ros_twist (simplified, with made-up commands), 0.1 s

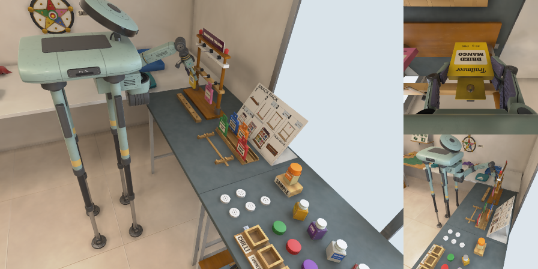R 674 248 969, 42 0 -91, 1 100 0, 79. Base. Camera -60 -1222 1772, 39 68 -62, 90 -44 9

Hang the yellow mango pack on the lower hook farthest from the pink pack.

twist: {linear: {x: 0.050, y: -0.001, z: -0.010}, angular: {x: 0.00, y: 0.00, z: 0.00}}
gripper: {position: 0.074}
cmd_vel: {linear: {x: 0.000, y: 0.000}, angular: {z: 0.00}}
